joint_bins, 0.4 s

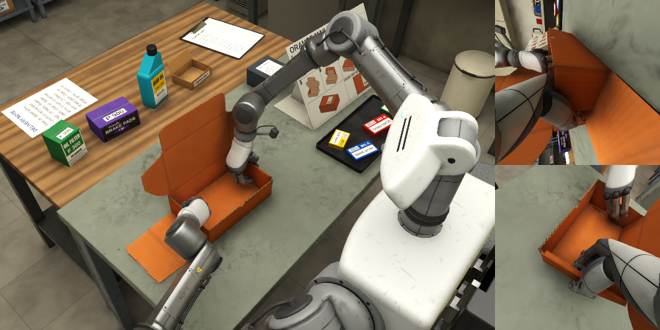R joints 95 49 -129 84 -45 38 116, 590 -205 36, -7 -40 -91, 3 91 -41, 16, tips 16 36 134, 26 68 135, 7 68 135, -11 44 67. L joints 39 42 -67 113 13 -39 -14, 629 40 32, 73 0 -68, 0 100 0, 0, tips 17 -42 133, 24 -54 135, 6 -56 134, -11 -56 131. Torso joints 712. Base. Camera -33 510 1087, 46 -51 -73, -75 -66 -1

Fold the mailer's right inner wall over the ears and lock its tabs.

128 128 128 128 128 128 128 38 128 128 128 128 129 129 128 128 128 128 128 129 123 127 130 127 119 131 126 0 127 128 129 128 128 128 128 128 128 128 128 128 128 128 128 128
